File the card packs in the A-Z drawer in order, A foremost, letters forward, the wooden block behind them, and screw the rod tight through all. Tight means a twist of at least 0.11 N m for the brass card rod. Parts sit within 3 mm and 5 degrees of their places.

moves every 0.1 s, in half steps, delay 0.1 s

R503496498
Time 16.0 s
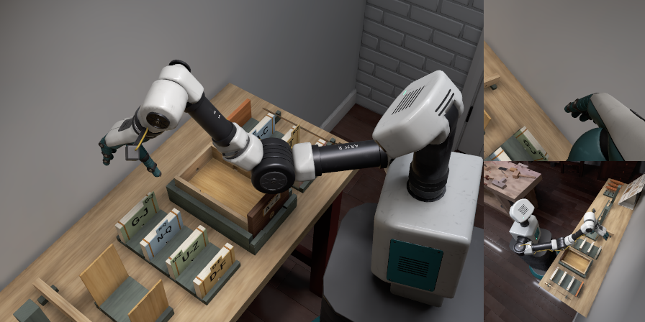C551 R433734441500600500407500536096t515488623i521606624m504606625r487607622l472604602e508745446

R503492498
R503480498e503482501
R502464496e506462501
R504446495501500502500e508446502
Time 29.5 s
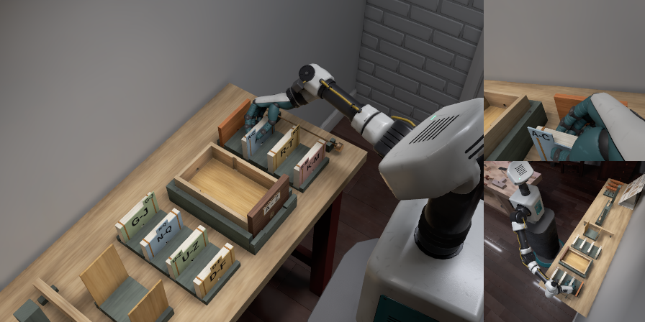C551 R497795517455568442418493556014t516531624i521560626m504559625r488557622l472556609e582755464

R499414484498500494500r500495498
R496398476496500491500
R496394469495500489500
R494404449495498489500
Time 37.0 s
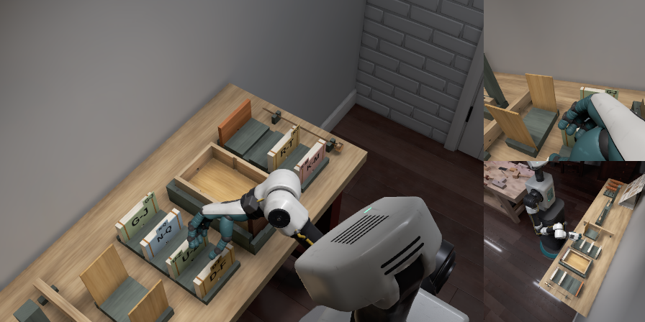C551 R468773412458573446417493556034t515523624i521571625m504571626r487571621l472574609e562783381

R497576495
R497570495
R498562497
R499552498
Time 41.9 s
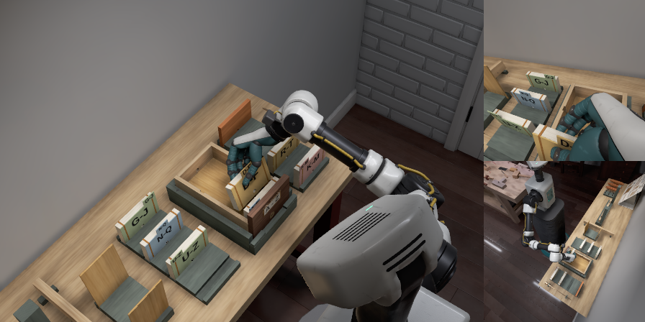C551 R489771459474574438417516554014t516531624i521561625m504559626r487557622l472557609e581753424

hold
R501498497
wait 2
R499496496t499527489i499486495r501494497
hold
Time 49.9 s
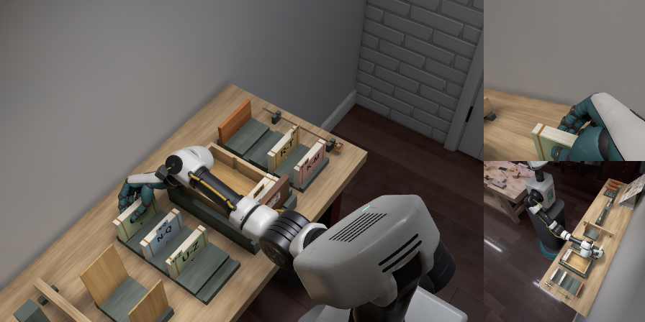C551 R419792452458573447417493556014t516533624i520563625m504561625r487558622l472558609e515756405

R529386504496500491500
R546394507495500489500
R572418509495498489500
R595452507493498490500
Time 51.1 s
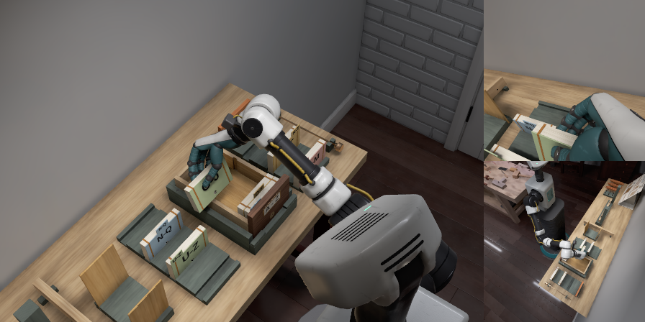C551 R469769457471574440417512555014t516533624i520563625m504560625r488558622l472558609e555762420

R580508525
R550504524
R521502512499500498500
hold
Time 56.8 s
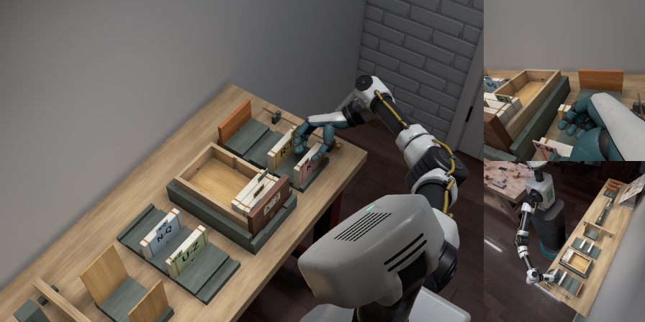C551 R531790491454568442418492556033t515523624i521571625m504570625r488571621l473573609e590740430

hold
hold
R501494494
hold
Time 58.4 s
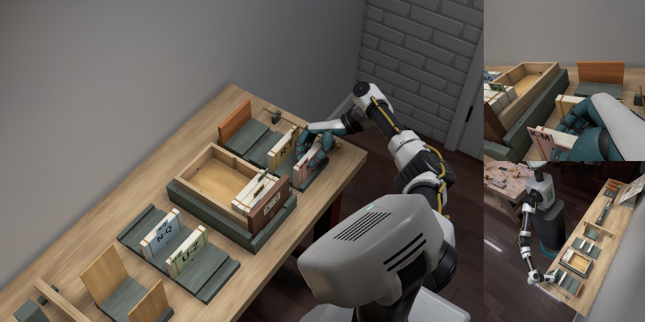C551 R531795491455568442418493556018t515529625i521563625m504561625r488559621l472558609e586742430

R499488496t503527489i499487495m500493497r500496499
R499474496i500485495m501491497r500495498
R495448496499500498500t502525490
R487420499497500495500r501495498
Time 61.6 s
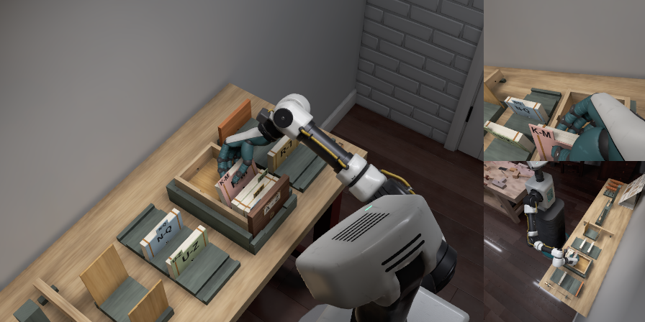C551 R483777464468568434417513554014t516533624i521563625m504561625r488558621l472560609e571757424

R505534497
R502520496
R501512497
hold
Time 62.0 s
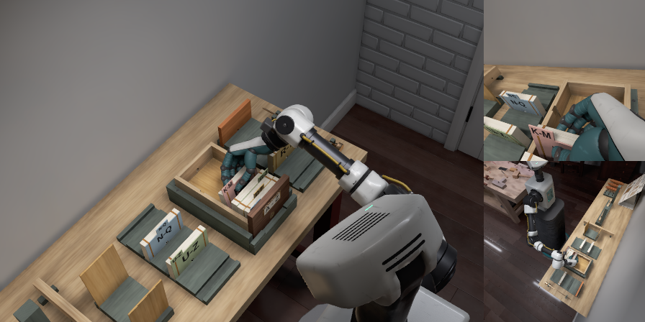C551 R484785464467567433417513554014t515533624i521563625m504561625r488559621l472560609e572759422

hold
R501496497
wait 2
Rt499513496i500493498m500495498r500498499
Rt499500500i500499500m500499500r500499500
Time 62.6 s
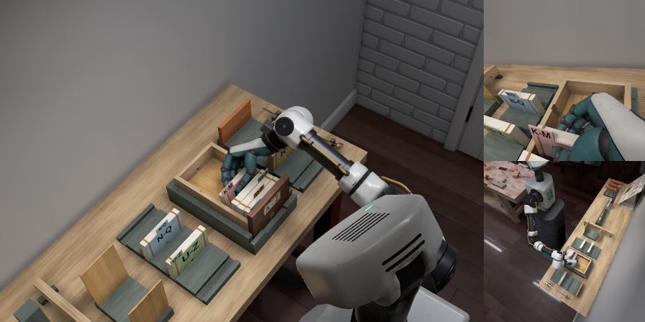C551 R484786464467567434417513554014t515533624i521563625m504561625r488559621l472560609e571759421

R502496496t500498500i500502500m500502500r500502500l500502500
R502494496t500497500i500504500m500505500r500505500l500505500
R499486498i500504500
R497474499
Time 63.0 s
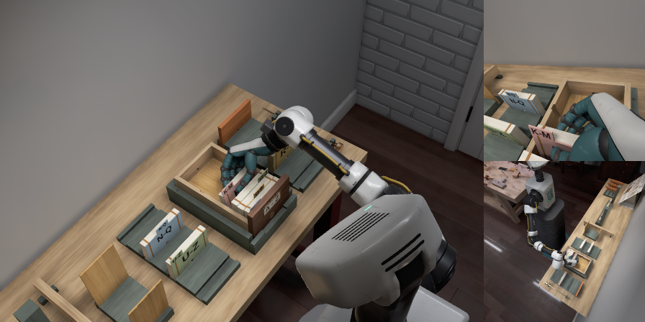C551 R484785464467567433417513554020t515530624i521566625m504564625r488562621l472563609e572759422

R499470496t500497500i500499500m500502500r500503500l500503500
R506474491r500504500l500505500
R509478489
R512476489
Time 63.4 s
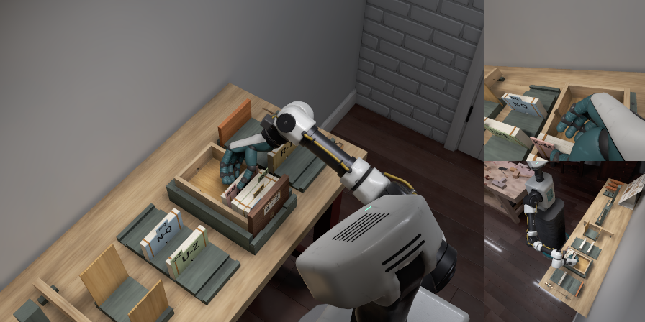C551 R484781464467567434417513554025t515527624i521566625m504567625r488566621l472568609e573758423

R506454491502500503500
R496434491505500504500
R473434482508500504500i500501500
R449452472508500504500
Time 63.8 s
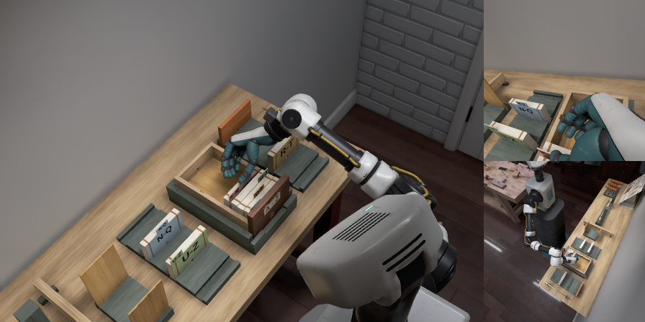C551 R485772462466568435417510555025t515527624i521566625m504567625r488567621l472569609e577755424

R424478460509500506500
R407498453509500506500
R400512447507500507500
R400520447507500507500
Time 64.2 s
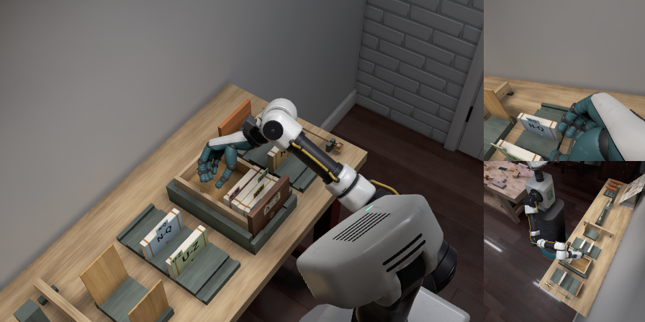C551 R470769455463570439417504555025t515527624i521567625m504567625r488567621l472569609e566761420

R404528449509500506500
R404532449509502506500
R407534450509502506500
R411534452508502504500
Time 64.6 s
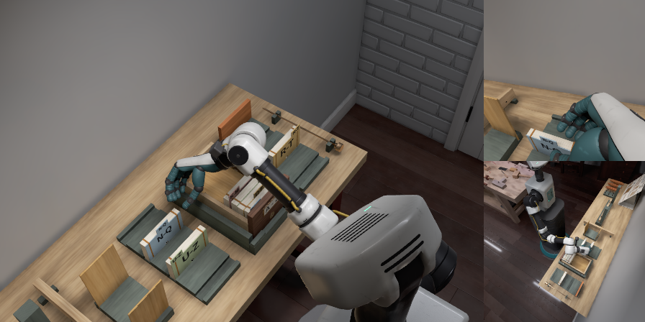C551 R448776444460572443417497555025t515527624i521567625m504567625r488567621l472569609e541771404

R423528459508500504500
R440522466507500503500
R468512481
R487502492
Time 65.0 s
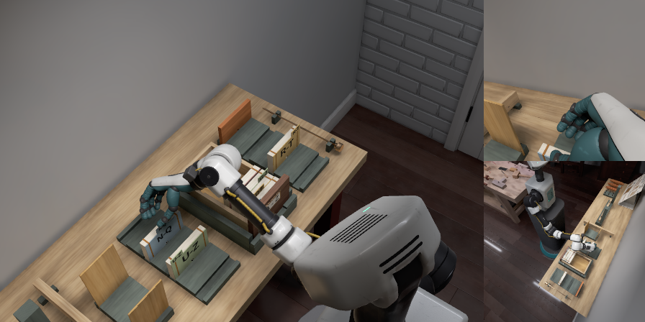C551 R436781438459573446417494555025t515527624i521567625m504567625r488567621l472569609e531771397

R501496497501502502500
hold
hold
hold
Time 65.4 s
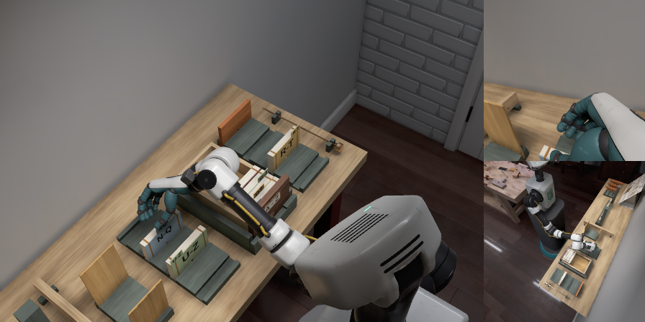C551 R436781438458573447417493556025t515527624i521567625m504567625r488567621l472569609e530772395

R499528498t500496500i500504500m500504500r500504500l500504500
R499558498
R501574497
R501564497
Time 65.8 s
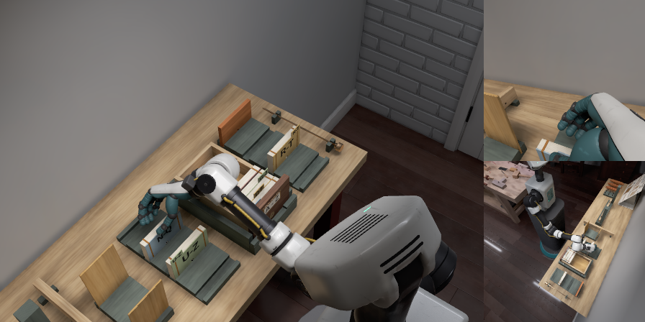C551 R435788438458573447417493556032t515523624i521570625m504570625r488571622l472573609e530772395

R501540497
hold
hold
hold
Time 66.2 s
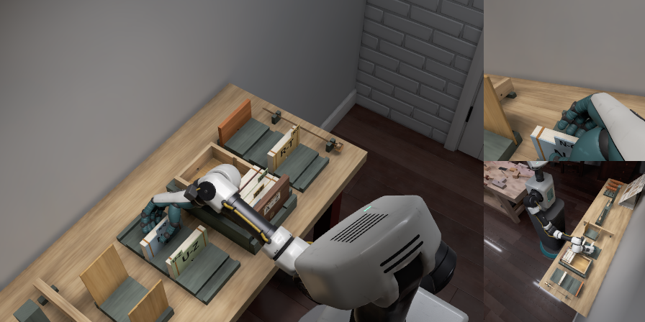C551 R435796438458573447417493556033t515523624i521571625m504571625r488571622l472573609e531773393

hold
Rt500504500i500496500m500495500r500495500l500495500
R501496497500498500500
Rt500504500i500496500m500495500r500495500l500495500
Rt500503500i500496500m500495500r500495500l501494500
Rt500503500i500496500m500495500r500495500l501494500
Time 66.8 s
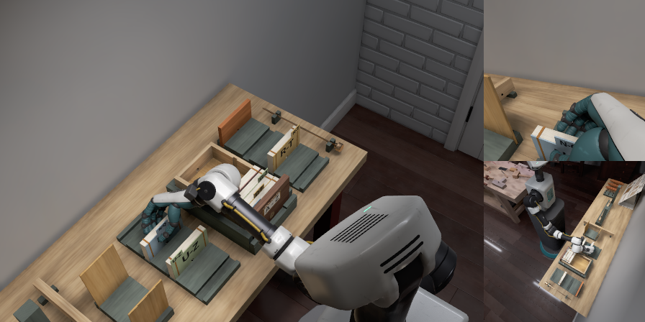C551 R435795438458573446417493555025t515527624i521567625m504566625r488566622l472568609e531773394

Rt500503500i500496500m500495500r500495500l500494500
Rt500504500i500496500m500494500r500495500l500494500
Rt500499500i500496500m500494500r500495500l500494500
Rt500504499i499499499m500498499r500496500l500498500
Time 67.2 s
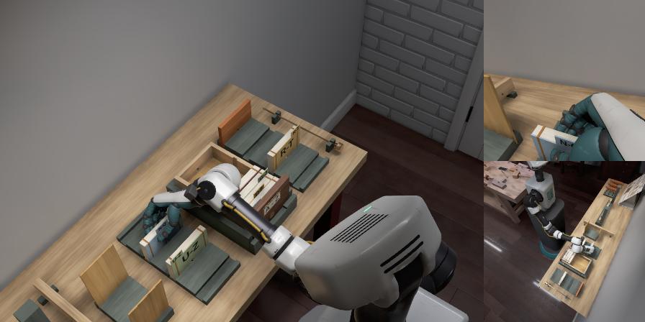C551 R435795438458573446417493555018t515529624i521562625m504560626r488560622l472560610e531773394

Rt501516496i499495498m501497498
Rt503527491i499490497m501495497
Rt503528489i500487495m501493496r501495498
R501494497t502527490i499485495m500490496l500498500
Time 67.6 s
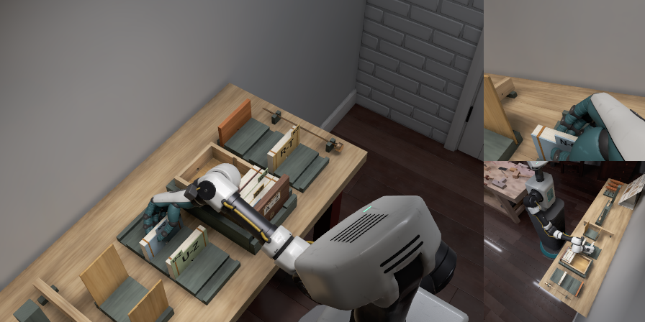C551 R435795438458573446417493555015t516531624i521562625m504560626r487558622l472558610e531773394

R501484497
R502466499
R504436502499500496500i500485495
R507412507497500492500
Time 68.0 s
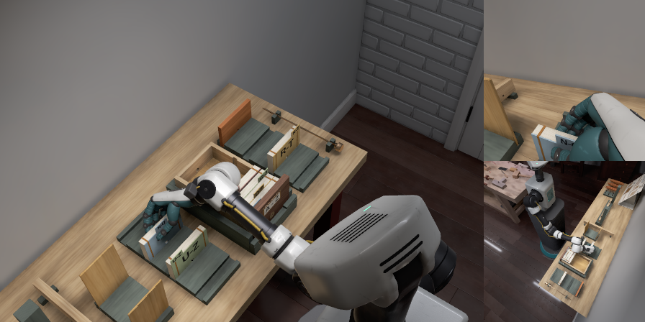C551 R435793438458573446417493555014t515531624i520561625m503559626r488557622l472556610e531773394

R511396512495500489500
R517394517494500487500
R536406531494500487500
R558430542494500487500
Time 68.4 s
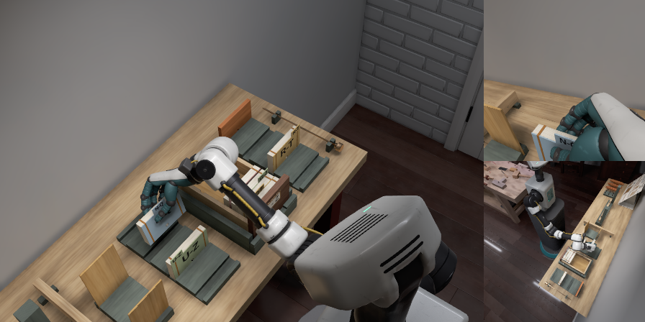C551 R438773441463574444417501555014t516531624i521561625m503559626r488556622l472556610e528767403

R580464552495498489500
R589490558496498491500
R595506561494498492500t500527489
R593510560494498492500
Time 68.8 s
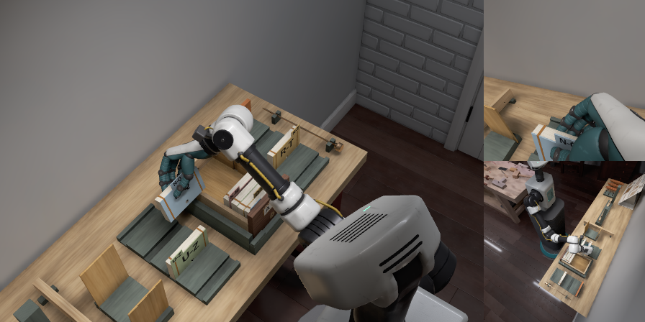C551 R452767451469575441417508555014t516531624i521561625m503559626r488556622l472556610e537764413

R590510560496498491500
R586510557496498491500
R575508548
R557508536
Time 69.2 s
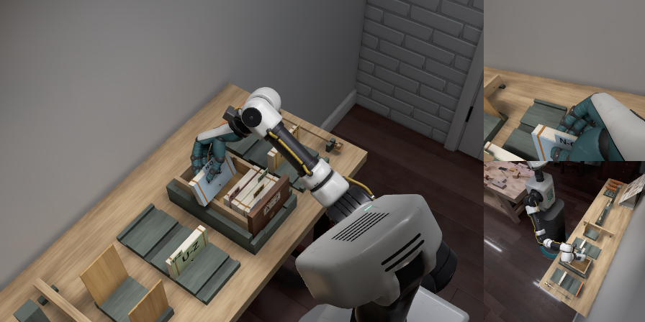C551 R470770463474574438417515553014t516531624i521561625m503559626r488556622l472556610e552758423

R531504520
hold
R501494497
hold
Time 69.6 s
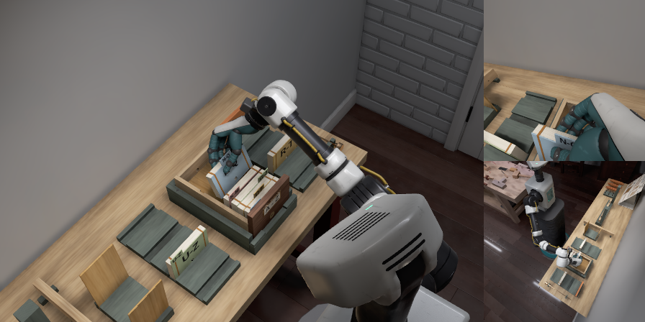C551 R477771469474574438417516553014t516531624i521561625m503559626r488556622l472556610e558756426

hold
hold
R504506495502498503500
R505514494503496505500t499527489
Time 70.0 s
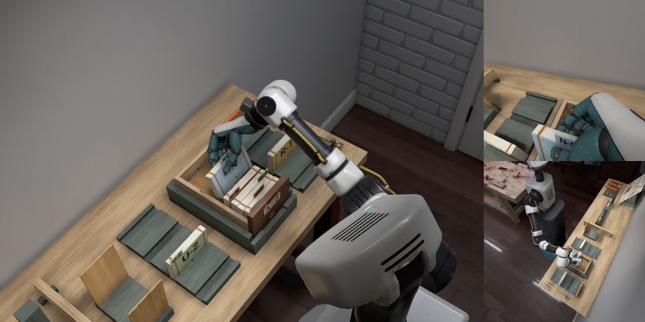C551 R477771469474574438417516553014t516531624i521561625m503559626r488556622l472556610e558756426

R503514491
R499506491
R498508494498502504500
R503514498496502505500
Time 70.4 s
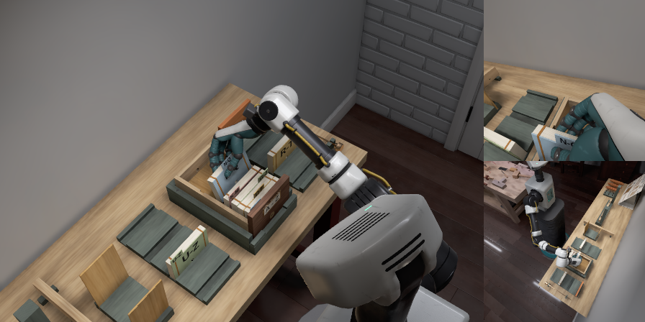C551 R478774468474574438415513552014t516531624i521561625m503559626r488557622l472556610e560757425

R509530499493502505500
R511542498495502503500
R508542497497502502500
R507534495
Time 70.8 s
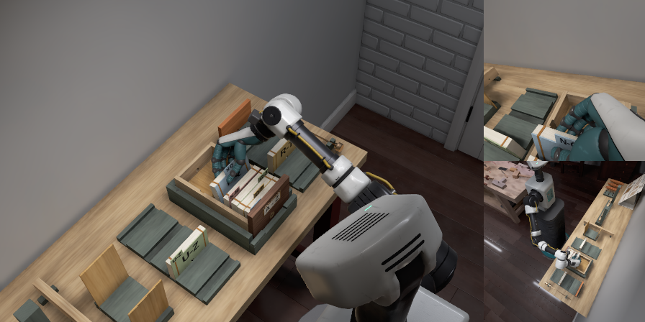C551 R479781468471571436416513552014t516531624i521561625m503559626r488557622l472556610e562758424

R504522495
R503512493
hold
R501498497
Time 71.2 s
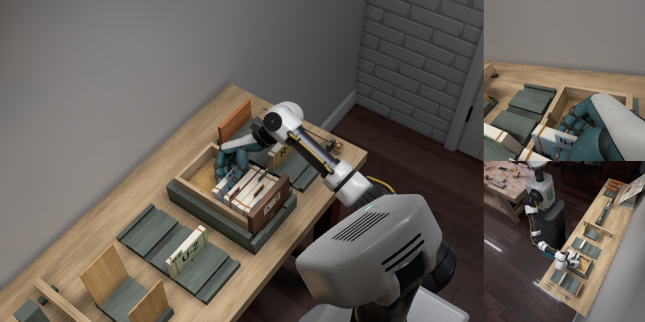C551 R479785467470571436416512553014t516531624i521561625m503559626r488557622l472556610e563759422

hold
Rt498526489
hold
Rt499514496i500492498m501495498r500498499
R502498496t501500500i500500501m500499500r500500501
Rt500498500i500502500m500502500r500502500l500502500
Rt500497500i500504500m500504500r500504500l500505500
